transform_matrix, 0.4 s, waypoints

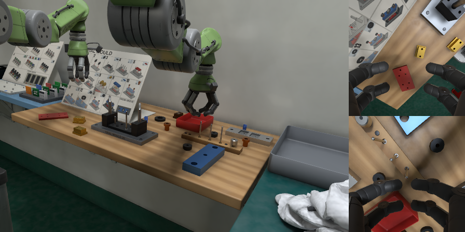R 624 -82 93, 0 0 -100, -79 61 0, 11, tips 18 -14 131, 18 14 131, -18 13 131, -18 -13 131. L 507 397 164, 0 0 -100, -79 -61 0, 54, tips 18 35 135, 18 -35 135, -18 -35 134, -18 35 135. Base. Camera -211 -455 388, 82 47 -32, 51 -86 7
right matrix: -0.609 -0.794 -0.001 0.624 -0.794 0.608 0.003 -0.082 -0.001 0.003 -1.000 0.093; gripper: 0.011; thumb: 0.018 -0.014 0.131; index: 0.018 0.014 0.131; middle: -0.018 0.013 0.131; ring: -0.018 -0.013 0.131
left matrix: 0.607 -0.794 -0.001 0.507 -0.794 -0.607 -0.004 0.397 0.003 0.004 -1.000 0.164; gripper: 0.054; thumb: 0.018 0.035 0.135; index: 0.018 -0.035 0.135; middle: -0.018 -0.035 0.134; ring: -0.018 0.035 0.135
base: 0.000 0.000 0.000

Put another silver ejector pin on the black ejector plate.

right matrix: -0.608 -0.794 0.000 0.623 -0.794 0.608 0.002 -0.082 -0.001 0.001 -1.000 0.071
left matrix: 0.607 -0.794 -0.002 0.507 -0.794 -0.607 -0.005 0.397 0.003 0.004 -1.000 0.164; index: 0.018 -0.036 0.134
